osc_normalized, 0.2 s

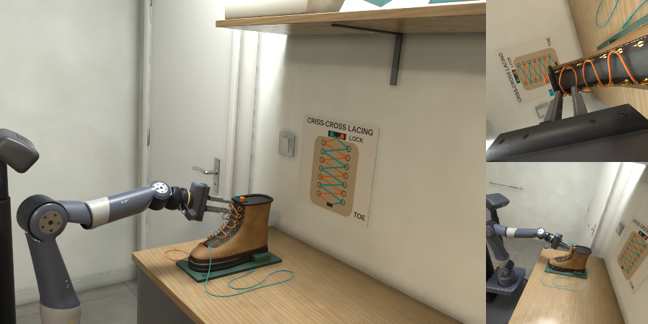R 560 11 192, 96 -19 -21, -21 2 -98, 20. Base. Camera -206 -1167 642, 56 80 -21, 83 -56 6

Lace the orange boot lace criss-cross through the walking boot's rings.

[-0.020, 0.018, 0.000, -0.001, 0.004, 0.012, 0.64, -0.003, 0.001, 0.002]
